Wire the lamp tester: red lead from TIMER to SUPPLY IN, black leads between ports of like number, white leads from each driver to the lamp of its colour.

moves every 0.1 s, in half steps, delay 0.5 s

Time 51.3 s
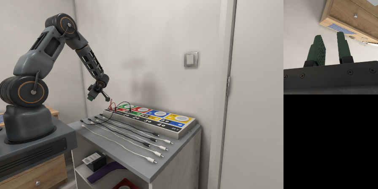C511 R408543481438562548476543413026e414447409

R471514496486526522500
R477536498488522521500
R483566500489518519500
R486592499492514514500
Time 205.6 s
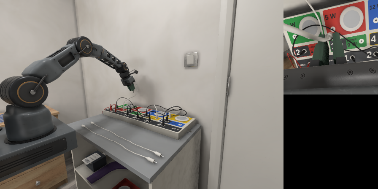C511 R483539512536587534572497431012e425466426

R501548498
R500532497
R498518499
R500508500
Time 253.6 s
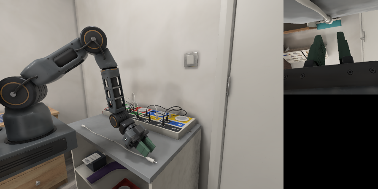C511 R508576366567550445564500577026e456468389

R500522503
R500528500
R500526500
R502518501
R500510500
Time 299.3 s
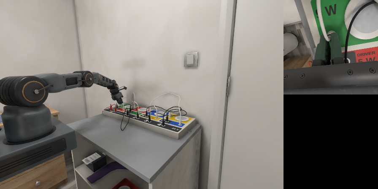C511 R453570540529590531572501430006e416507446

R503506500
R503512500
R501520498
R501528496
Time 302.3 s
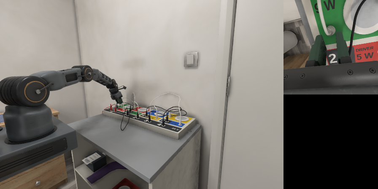C511 R451569537528591529572500430022e415498445

R501470498
R501444498
R501426498
R500410500
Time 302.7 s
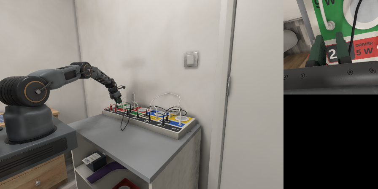C511 R450568536528591529572500430022e414494444

R498408496500500500538
R492408484
R485412467
R475430442
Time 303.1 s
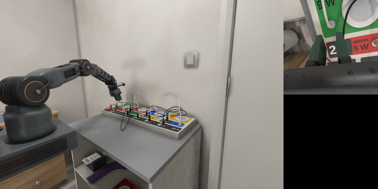C511 R450559536528591530572500430022e414491443

R466454424
R461478410
R457492402
R455500398
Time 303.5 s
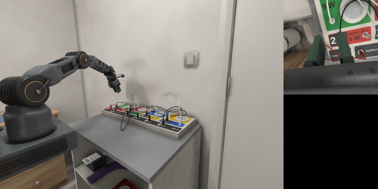C511 R449540534528591530572501430032e413481440

R453502397
R455502398
R457502402
R462502413
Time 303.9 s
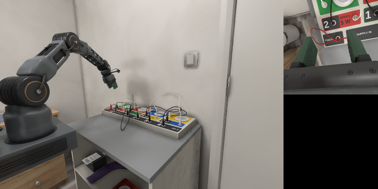C511 R442532517528591530572500430060e409460427

R467502427
R477502449
R485502469
R494502488
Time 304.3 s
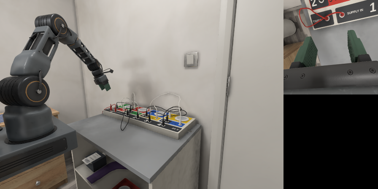C511 R433532496528591530572501430060e403446411

R498500496
hold
hold
hold
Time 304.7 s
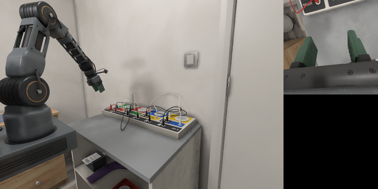C511 R427532482528591530572500430060e399439399

hold
hold
hold
hold
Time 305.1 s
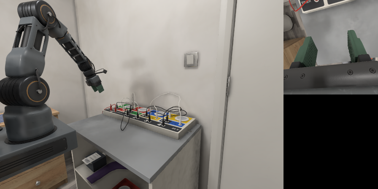C511 R426532481528591529572500430060e399439397

hold
hold
hold
hold
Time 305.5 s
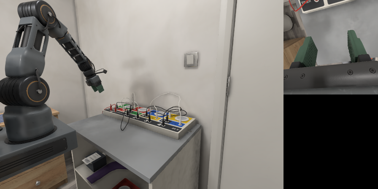C511 R426532481528591529572500430060e399439397

done
